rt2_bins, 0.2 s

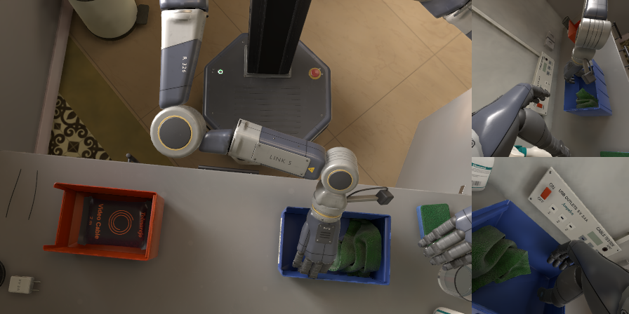R 582 63 87, 17 -11 -98, 98 -7 18, 49, tips 15 15 125, 21 79 125, 4 79 125, -12 80 122, -27 82 109. L 540 271 288, 23 0 -97, -44 89 -10, 96, tips 15 12 123, 21 -106 124, 4 -106 125, -13 -107 122, -28 -104 102. Camera 562 -104 1067, -18 -1 -98, -2 100 0

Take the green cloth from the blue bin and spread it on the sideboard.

0 129 133 118 129 130 128 124 128 128 128 128 128 128 128 128 128 128 128 128 128 128 128 128 128 128 128 128 128 0 128 128 128 128 128 128 128 128 128 128 128 128 128 128 128
